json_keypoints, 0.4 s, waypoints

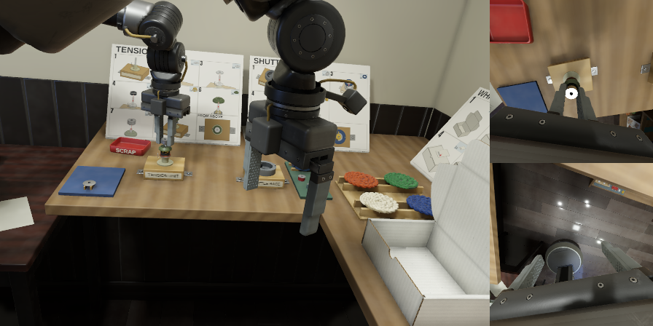R 566 -238 217, 0 0 -100, 0 -100 0, 110. L 639 285 96, 0 0 -100, 60 -80 0, 21. Camera 268 -554 462, 55 73 -41, 82 -56 10
{"right": {"points": [565.6, -238.0, 337.0, 565.6, -173.0, 217.0, 565.6, -303.0, 217.0]}, "left": {"points": [639.1, 285.0, 216.1, 651.0, 269.0, 96.1, 626.8, 301.6, 96.2]}}

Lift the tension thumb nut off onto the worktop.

{"right": {"points": [565.6, -238.1, 336.9, 565.6, -173.1, 216.9, 565.6, -303.1, 216.9]}, "left": {"points": [641.4, 264.9, 246.7, 648.8, 250.5, 126.7, 633.8, 279.7, 126.8]}}
